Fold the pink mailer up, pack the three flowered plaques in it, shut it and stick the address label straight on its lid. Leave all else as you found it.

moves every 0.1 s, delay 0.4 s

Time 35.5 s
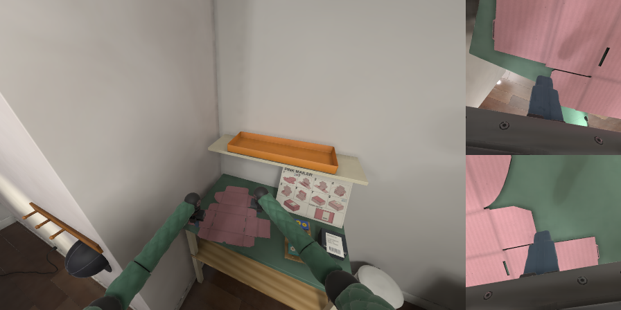C530 R541721433505597522598500481000e589663305 L443721408500600500598500482000e393673291

hold
hold
R500500497 L502499501
R499499495 L503498503
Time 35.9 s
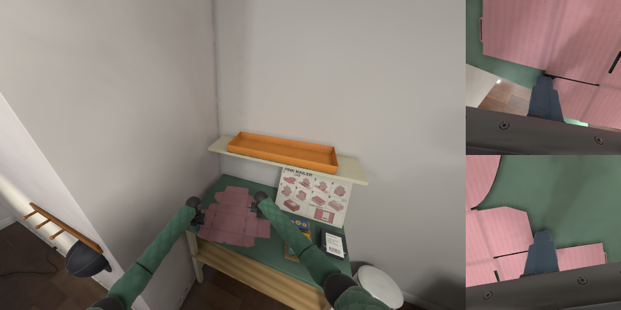C530 R541726433505597523598500481000e588664303 L443727408500600500598500482000e395674291

R501499494500501500500 L504498505500501500500
R504499495500502500500 L504498506500502500500
R507499495500503500500 L504498507501504500500
R510499494500504500500 L505498509501505500500
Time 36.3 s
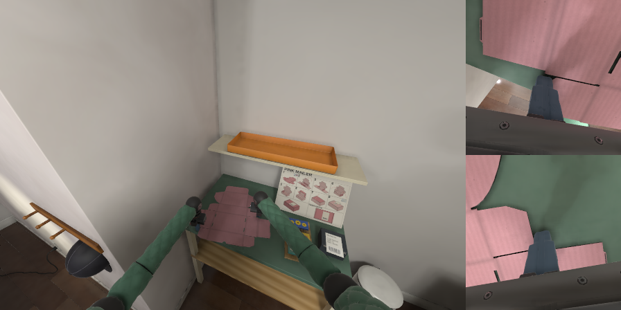C530 R541726433505597524598500481000e588664304 L443727409500600500598500482000e395674291

R511499494500505500500 L506498510500505500500
R510499494500505500500 L507498511500505500500
R509499494500505500500 L507499510500504500500
R509499494500504500500 L507498510501504500500
